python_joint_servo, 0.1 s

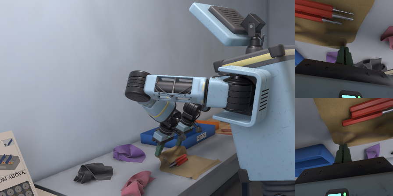R joints 100 28 -110 111 -126 71 -86, 466 -93 71, 41 1 -91, -1 100 1, 2. L joints 111 23 -123 111 -121 61 -79, 466 90 70, 40 -2 -91, 2 100 -1, 3. Torso joints 495. Base. Camera -379 1241 534, 61 -78 -14, -79 -61 -5
right.servo_j([1.749, 0.484, -1.911, 1.945, -2.194, 1.240, -1.509])
right.gripper.move(0.002)
left.servo_j([1.943, 0.395, -2.143, 1.942, -2.114, 1.056, -1.387])
left.gripper.move(0.003)
torso.move(0.495)
base.move(0.000, 0.000, 0.000)

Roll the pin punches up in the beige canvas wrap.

right.servo_j([1.741, 0.491, -1.932, 2.030, -2.306, 1.286, -1.411])
right.gripper.move(0.004)
left.servo_j([1.948, 0.392, -2.168, 2.030, -2.244, 1.108, -1.256])
left.gripper.move(0.004)
